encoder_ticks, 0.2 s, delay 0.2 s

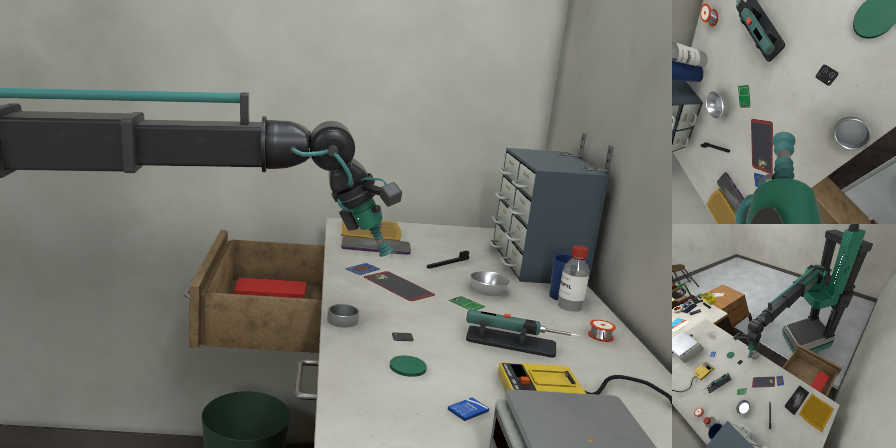R joints -34 92 166 166 0 -62 -135, 799 514 860, 42 29 -86, -10 -93 -36, 40. Torso joints 493. Camera 1242 -404 1207, -49 83 -29, 85 52 7
1656,3098,166,166,2050,1345,508,40,493

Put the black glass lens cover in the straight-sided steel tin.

1687,3097,199,199,2048,1159,518,40,493
